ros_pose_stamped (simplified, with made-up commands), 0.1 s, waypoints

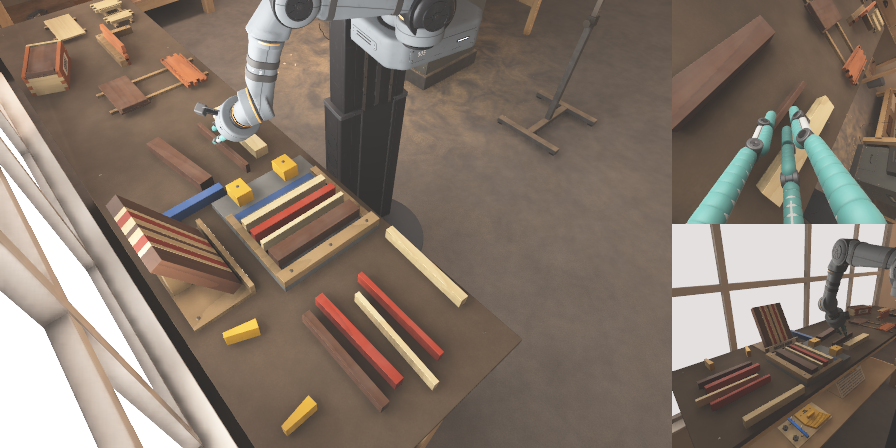R -74 -500 60, -69 -17 -70, -69 -16 71, 26. Base. Camera 916 -710 863, -54 32 -78, 51 86 0
pose: {position: {x: -0.0736, y: -0.4998, z: 0.0605}, orientation: {x: 0.723, y: -0.574, z: -0.235, w: 0.304}}
gripper: {position: 0.0257}
base: {forward: 0.0000, left: 0.0000, turn_left: 0.000}

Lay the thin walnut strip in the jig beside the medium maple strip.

pose: {position: {x: -0.0736, y: -0.4998, z: 0.0425}, orientation: {x: 0.725, y: -0.572, z: -0.234, w: 0.306}}
base: {forward: -0.0001, left: 0.0001, turn_left: 0.000}
